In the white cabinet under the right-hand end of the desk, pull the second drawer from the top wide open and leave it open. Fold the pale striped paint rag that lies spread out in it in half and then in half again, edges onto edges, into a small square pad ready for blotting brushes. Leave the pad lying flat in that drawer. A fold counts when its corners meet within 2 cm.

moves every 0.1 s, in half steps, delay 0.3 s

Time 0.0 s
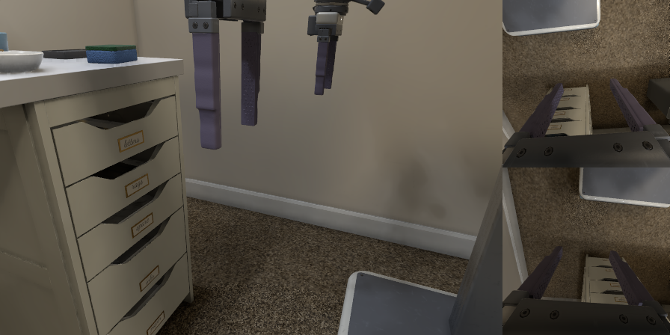C522 R539532422500600500462500408080e511403442 L496528330500600500462500408080e470397341

hold
R500504500 L500504500
R500518500e500518500 L500518500e500518500
R500536500e500536500 L500536500e500536500
R500554500e500554500 L500554500e498554500
R500564500e498564502 L500564500e496564501
R500562500e498564502 L500562500e498562502
R500558500e500558500 L500558500e498558500
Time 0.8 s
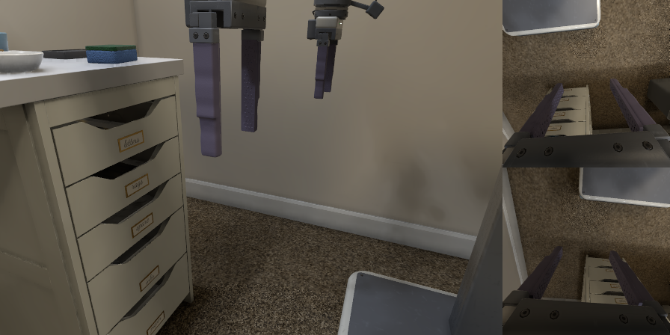C522 R539536422500600500462500408080e511408442 L496532330500600500462500408080e470402341

R500552500e500554500 L500552500e500554500
R500548500e500548500 L500548500e500548500
R500534500e502532498 L500534500e504532499
hold
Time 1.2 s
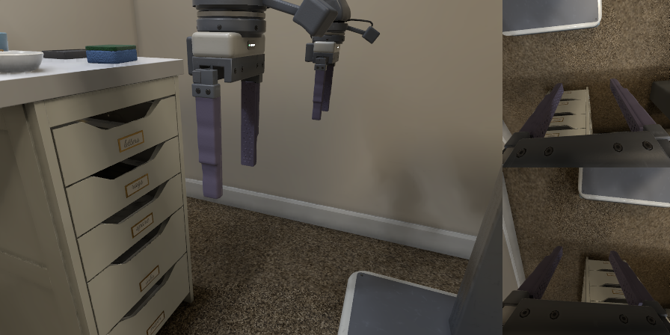C522 R539547422500600500462500408080e511419442 L496543330500600500462500408080e469413342

hold
hold
hold
hold
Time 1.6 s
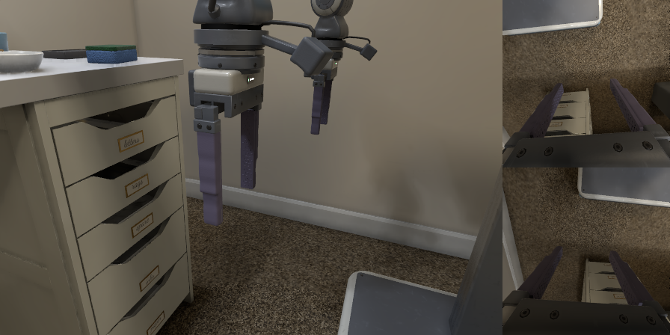C522 R539552422500600500462500408080e511423441 L496549330500600500462500408080e470417341

hold
R491506503507488505500
R481510503513476510500
R473514504518466513500
R468512507520462513500
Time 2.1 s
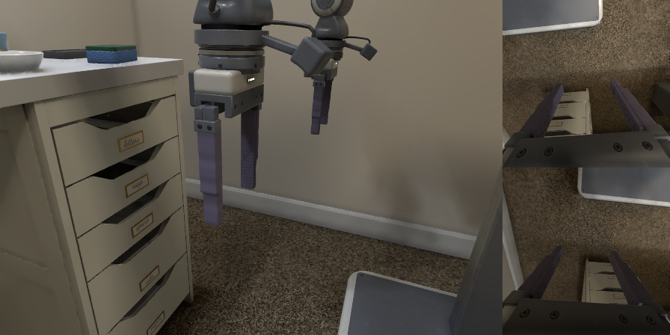C522 R539552423499600501463501407080e511424441 L496549330500600500462500408080e470417341

R468512507522460514500
R468508507522460514500
R470506507524462512500
R470504507524462512500
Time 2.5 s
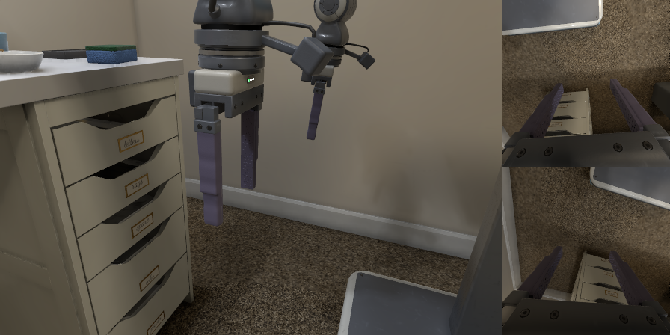C522 R534554423490599511484509402080e505429435 L496549330500600500462500408080e470417341

R471500505525462510500
R471498505525462510500
R471496503525462510500
R471496503527462510500
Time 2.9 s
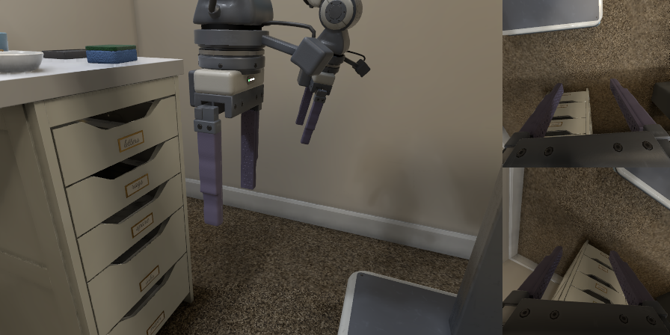C522 R528555425479595522506523403080e501436428 L496549330500600500462500408080e470417341

R463502504527462510500
R451508504527462510500
R441516503527464510500
R433520501527464510500
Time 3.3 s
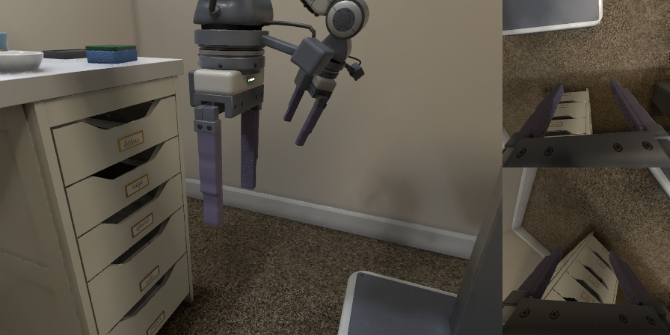C522 R523555425468590530526539412080e498442420 L496549330500600500462500408080e470417341

R427524498529464511500
R422526495529464511500
R413530490528466513500
R403532486528466513500
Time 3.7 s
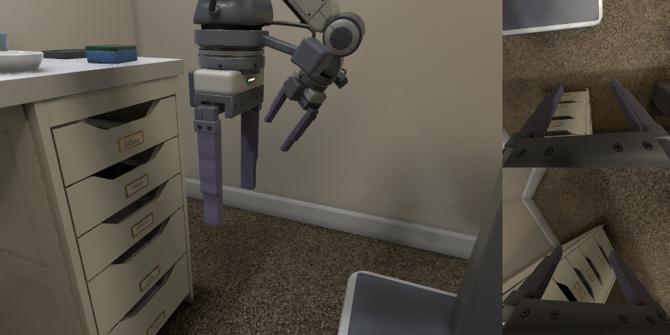C522 R512558426455582535541554427080e496448411 L496549330500600500462500408080e470417341

R394536479530466513500
R385536471530468515500
R379536462528470515500
R375534457524472516500
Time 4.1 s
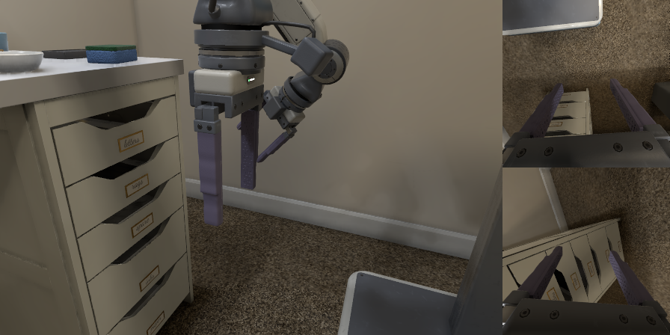C522 R495564423441571538550569448080e495455402 L496549330500600500462500408080e470417341

R372532451522474516500
R375526445518478515500
R380520440514480514500
R392514440510484512500
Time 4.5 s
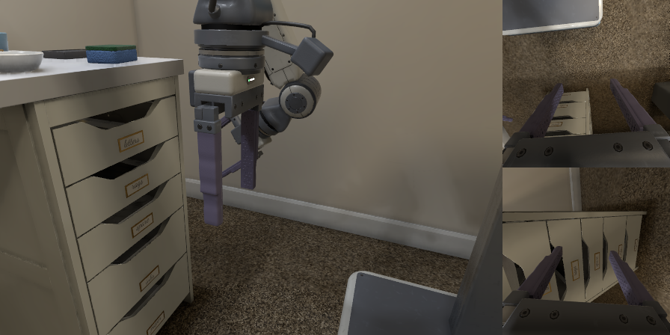C522 R473570416428559537550581469080e497463391 L496549330500600500462500408080e470417341

R428508458507488509500
R465504478
hold
R498500500500500500500
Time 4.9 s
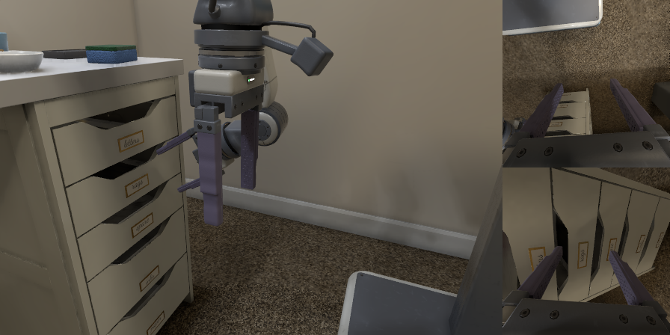C522 R454573406420550533546586480080e499468384 L496549330500600500462500408080e470417341

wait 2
R482512509
R463524516
R452532523
R452532521
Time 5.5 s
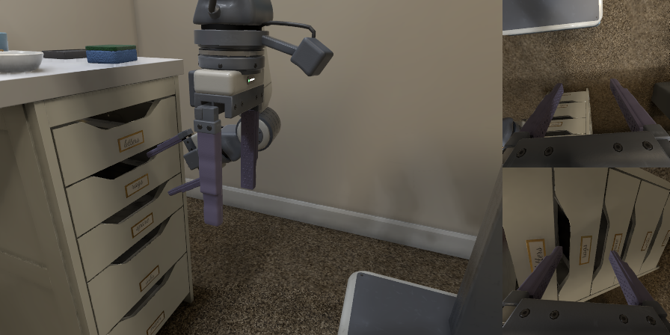C522 R453573406420550533546587481080e499469384 L496549330500600500462500408080e470417341

R454530521
R456528519
R459526518
R463522514498500498500 L498500500500502500500
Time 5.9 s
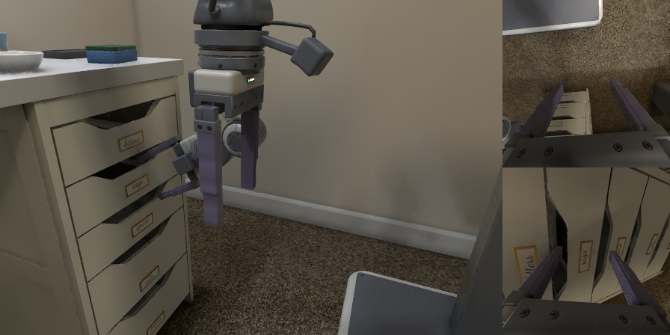C522 R445579409420550533546587481080e501475389 L496549330500600500462500408080e470417341

R479518505491496492500 L489502504500514500500
R496512497482494485500 L478504511500528500500
R510508487473490479500 L471504516500538500500
R515504484470490475500 L467504517500542500500
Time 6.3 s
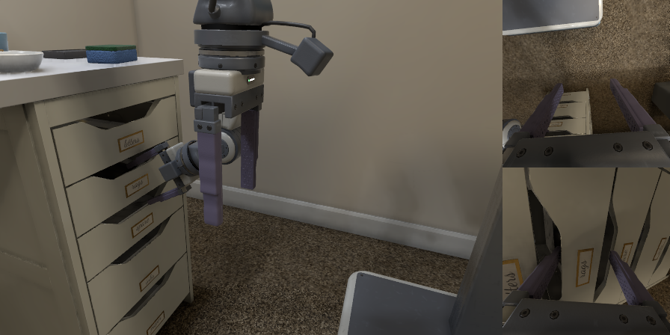C522 R438583412420550533546586480080e502479393 L496549330500600500461500408080e470417341

R519502485473490477500 L469504515500542500500
R523502485477492478500 L467504515500544500500
R527502486481494481500 L467504517500544500500
R529504484483496481500 L467504517500544500500
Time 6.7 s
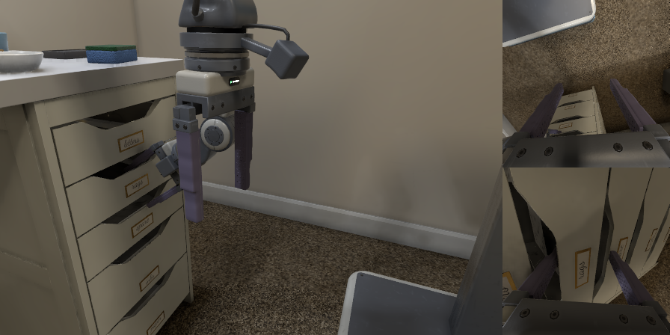C522 R439584410426564520558576471080e499470398 L491549333500600500442500419080e470415342

R531504485485496481500 L467504517500542500500
R535504483485496481500 L467504515500542500500
R546504481488496476500 L467504515500542500500
R556504479491498470500 L467504517500544500500
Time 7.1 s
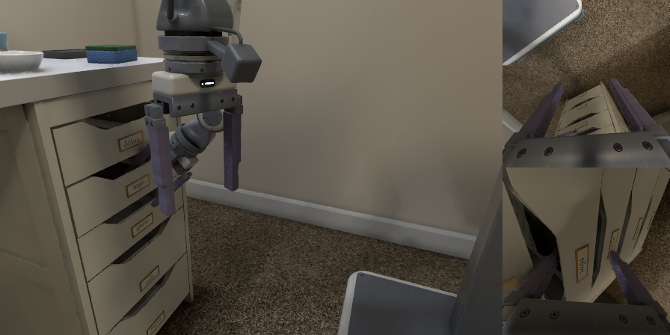C522 R441584409432573511566567466080e497465402 L485550336500600500422500437080e471415342

R575504474494500465500 L467504517500544500500
R586504469494500463500 L467504517500544500500
R595502465494500463500 L469506515500542500500
R604500460494500465500 L467504517500542502500
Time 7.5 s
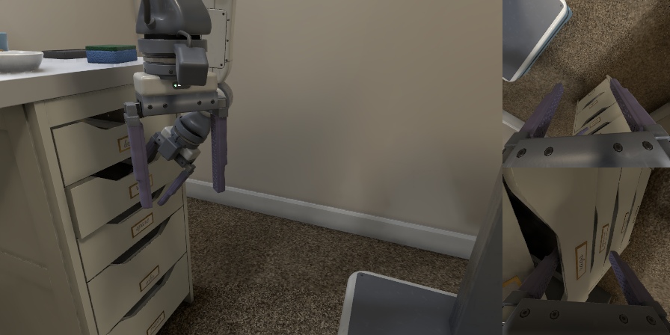C522 R447583406443582504575554463080e496458402 L479551338500600500409500460080e471414342

R615500456495500469500 L467504517500542500500
R621498453496500475500 L467504517500544500500
R625498452495498481500 L467504515500544500500
R626498450495498483500 L467504515500544500500
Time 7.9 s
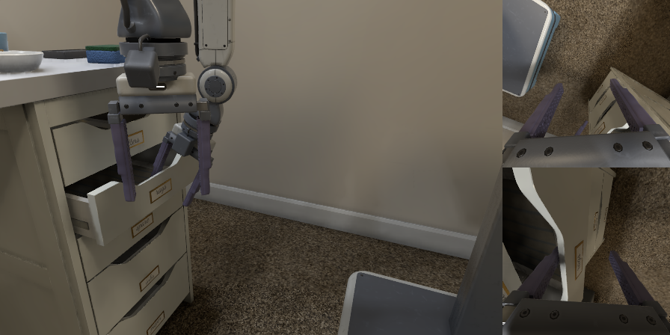C522 R462582400461592502585536462080e495450399 L473552341500600500401500485080e471415343

R626496450495500481500 L467504515500542500500
R628496450498500477500 L467506517502542500500
R630494450498500473500 L469506515502542500500
R629494452499500469500 L471504514500538500500
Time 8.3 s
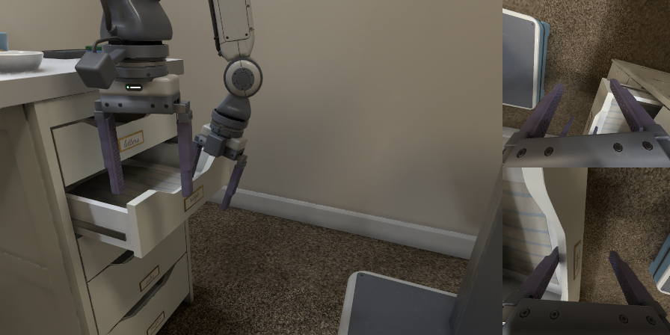C522 R483582392472596499589525462080e495447392 L467553344500600500401500512080e471416343

R629494452501500468500 L480502509500526500500
R629494452503500470500
R627496452504500478500
R623498453
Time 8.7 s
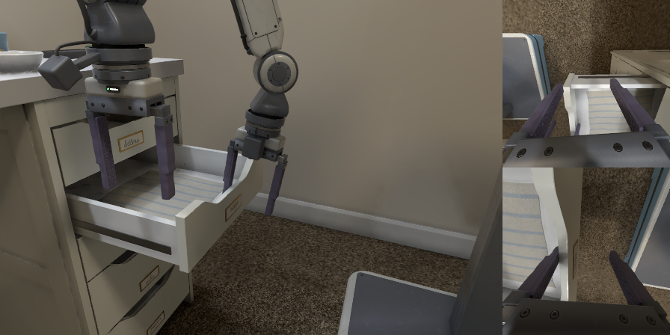C522 R505580384487599498592511461080e496446381 L462554347500600500406500535080e470417343

R608498459501500494500
R589494466
R552470480
R519444493
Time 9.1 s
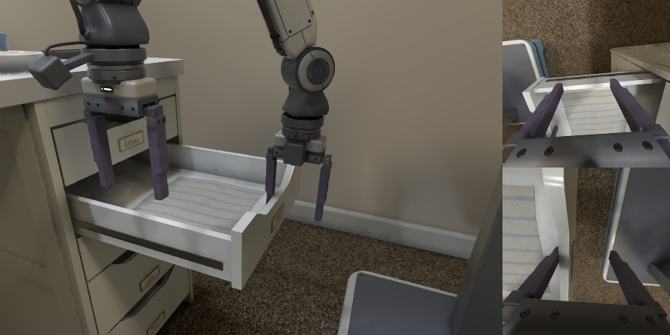C522 R526580376499600500592501461080e502449363 L461554347500600500408500538080e470417343

R496424499
R492424501
R494448501
R498474502
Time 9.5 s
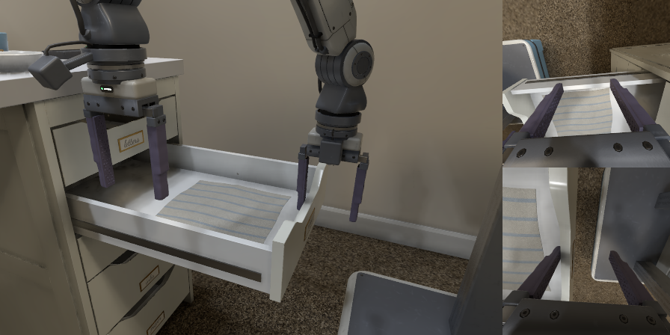C522 R535574373500600500592500461080e505443356 L461554347500600500408500538080e470417343

hold
hold
hold
R476496520500498500460 L500500502500500500460
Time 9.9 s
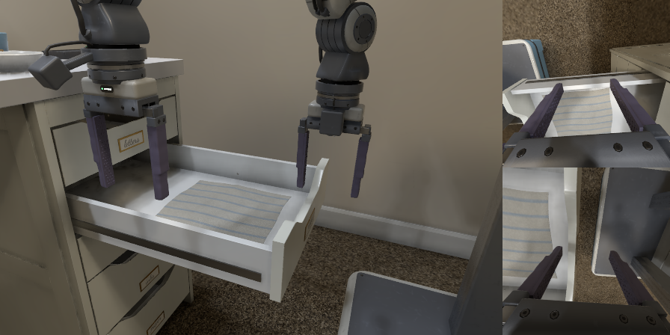C522 R534565373500600500592500461080e505436357 L461554347500600500408500538080e470417343

R451492543500498500460 L501500504500500500460
R425488563500496500460 L516502517500500500460
R415486573 L533504532500498500484
R412486579 L549510548500496500500
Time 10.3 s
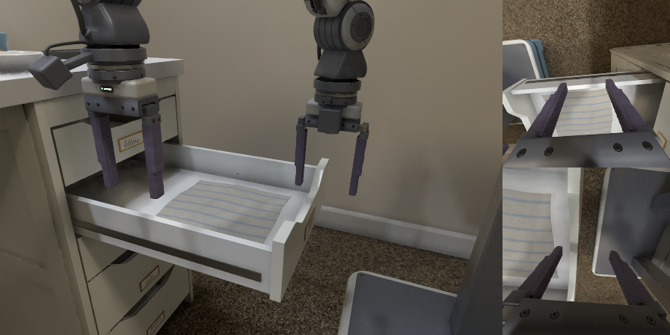C522 R530564376500600500592500462080e502434364 L461554347500600500408500538041e470417343

R412488579502498500500 L557520560500496500500
R414498577502496500460 L559534560500496500500
R417512574500496500482 L556546556
R422528568 L545556546
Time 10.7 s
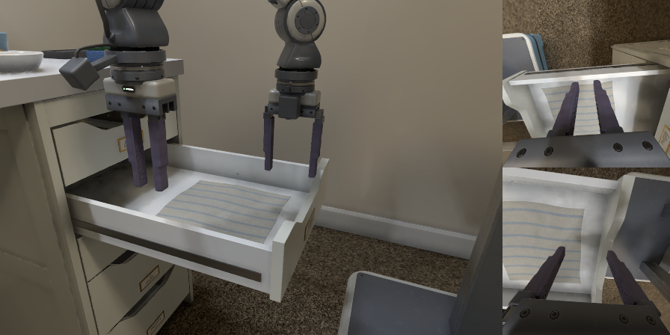C522 R515562389500600500593500463042e497427387 L468555355500600500407500537025e474418351

R429540563 L536564538500498500500
R441544553 L528560527
R452540543 L519552521
R471526526 L510532512
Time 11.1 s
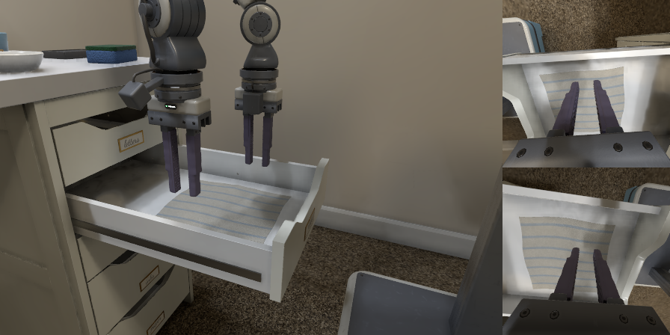C522 R501566401500600499594499465024e496429402 L477565363500600500406500535025e479427362

R486514512
hold
R498500500
hold
